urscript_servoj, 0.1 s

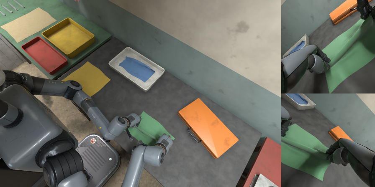R joints -37 62 7 133 37 -51 31, 407 -394 64, -1 0 -100, 100 0 -1, 0, tips 14 54 121, 25 63 126, 6 70 122, -14 43 56. L joints 44 -2 -83 89 7 -95 96, 397 -204 18, -3 -1 -100, -100 -1 3, 0, tips 12 -46 122, 24 -54 126, 6 -71 122, -14 -42 57. Torso joints 658. Base. Camera 194 -430 977, 36 32 -88, 67 -74 0
servoj([-0.6371, 1.0792, 0.1291, 2.3266, 0.6522, -0.8899, 0.5404]) # right
rq_move(255) # right
set_thumb([0.014, 0.054, 0.121]) # right
set_index([0.025, 0.063, 0.126]) # right
set_middle([0.006, 0.070, 0.122]) # right
set_ring([-0.014, 0.043, 0.056]) # right
servoj([0.7751, -0.0313, -1.4417, 1.5607, 0.1185, -1.6610, 1.6750]) # left
rq_move(255) # left
set_thumb([0.012, -0.046, 0.122]) # left
set_index([0.024, -0.054, 0.126]) # left
set_middle([0.006, -0.071, 0.122]) # left
set_ring([-0.014, -0.042, 0.057]) # left
set_torso([0.658])
set_base([0.000, 0.000, 0.0000])

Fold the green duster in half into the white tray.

servoj([-0.6432, 1.0812, 0.1399, 2.3313, 0.6596, -0.8925, 0.5384]) # right
set_thumb([0.021, 0.077, 0.109]) # right
set_index([0.023, 0.042, 0.118]) # right
set_middle([0.006, 0.065, 0.121]) # right
set_ring([-0.013, 0.043, 0.056]) # right
servoj([0.7763, -0.0300, -1.4384, 1.5636, 0.1198, -1.6661, 1.6715]) # left
set_thumb([0.021, -0.075, 0.107]) # left
set_index([0.022, -0.031, 0.116]) # left
set_middle([0.006, -0.070, 0.121]) # left
set_ring([-0.013, -0.043, 0.057]) # left
set_base([0.000, 0.000, -0.0003])
